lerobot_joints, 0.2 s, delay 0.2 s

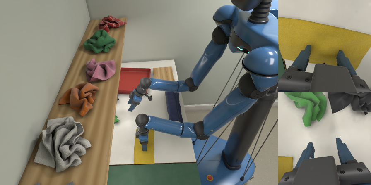R joints -11 19 93 -3 -80 6, 648 -115 844, 52 5 -85, 9 -100 -1, 60. L joints -8 21 85 0 -106 6, 553 148 783, 0 0 -100, -3 -100 0, 70. Torso joints 619. Base. Camera 497 844 1855, 6 -73 -68, -100 -1 -8
{"right_j1.pos": -11.1, "right_j2.pos": 18.7, "right_j3.pos": 93.1, "right_j4.pos": -2.8, "right_j5.pos": -80.1, "right_j6.pos": 5.6, "right_grip.pos": 63, "left_j1.pos": -8.0, "left_j2.pos": 20.6, "left_j3.pos": 85.0, "left_j4.pos": 0.2, "left_j5.pos": -105.7, "left_j6.pos": 6.1, "left_grip.pos": 75, "t1.pos": 618.7, "forward.pos": 0.0, "left.pos": 0.0, "turn_left.pos": 0.0}

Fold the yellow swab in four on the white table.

{"right_j1.pos": -11.1, "right_j2.pos": 18.7, "right_j3.pos": 93.1, "right_j4.pos": -2.8, "right_j5.pos": -80.1, "right_j6.pos": 5.6, "right_grip.pos": 63, "left_j1.pos": -7.8, "left_j2.pos": 20.6, "left_j3.pos": 83.5, "left_j4.pos": 0.2, "left_j5.pos": -104.2, "left_j6.pos": 5.9, "left_grip.pos": 75, "t1.pos": 618.7, "forward.pos": 0.0, "left.pos": 0.1, "turn_left.pos": 0.0}
